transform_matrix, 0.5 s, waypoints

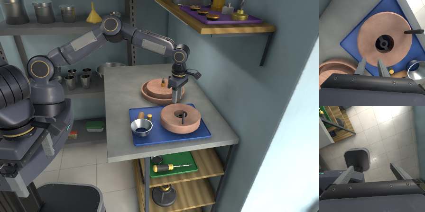R 291 -308 230, 0 0 -100, 0 -100 0, 110. L 642 251 106, 0 0 -100, -51 -86 0, 34. Camera 585 -634 653, -2 83 -56, 100 5 3
right matrix: 1.000 -0.001 -0.001 0.291 -0.001 -1.000 -0.002 -0.308 -0.001 0.002 -1.000 0.230; gripper: 0.110
left matrix: 0.858 -0.514 0.000 0.642 -0.514 -0.858 0.001 0.251 0.000 -0.001 -1.000 0.106; gripper: 0.034

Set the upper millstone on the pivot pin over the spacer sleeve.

right matrix: 1.000 0.000 0.000 0.291 0.000 -1.000 -0.001 -0.308 0.000 0.001 -1.000 0.230
left matrix: 0.997 0.083 0.001 0.661 0.083 -0.997 0.003 0.195 0.001 -0.002 -1.000 0.091
